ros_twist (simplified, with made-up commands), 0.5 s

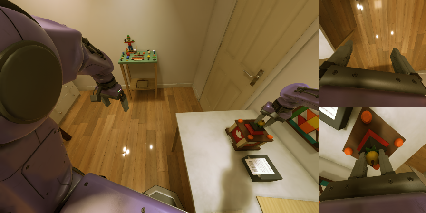R 616 -419 212, 1 0 -100, 45 89 0, 31. L 400 330 329, 0 0 -100, 0 100 0, 94. Base. Camera 126 24 712, 65 20 -74, 30 -95 0

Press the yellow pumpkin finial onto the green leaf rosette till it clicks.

right_twist: {linear: {x: 0.000, y: 0.000, z: -0.007}, angular: {x: 0.00, y: 0.00, z: 0.00}}
right_gripper: {position: 0.000}
left_twist: {linear: {x: 0.000, y: 0.000, z: 0.000}, angular: {x: 0.00, y: 0.00, z: 0.00}}
left_gripper: {position: 0.094}
cmd_vel: {linear: {x: 0.000, y: 0.000}, angular: {z: 0.000}}
